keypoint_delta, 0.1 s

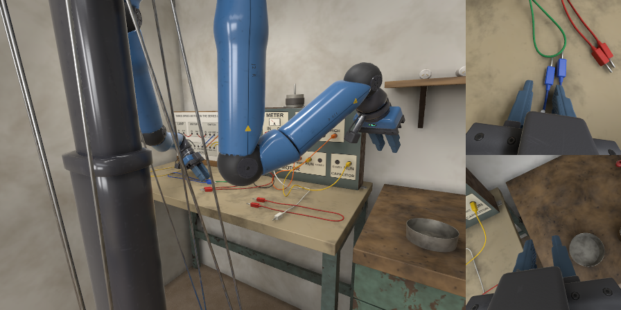R 404 141 671, 54 74 40, 59 0 -81, 27. L -147 352 1147, 57 75 -35, -52 0 -85, 32. Base. Camera 373, -1 22 98, 100 5 0

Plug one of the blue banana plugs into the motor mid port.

R500500500 L504501495497501497502501505 B500500500
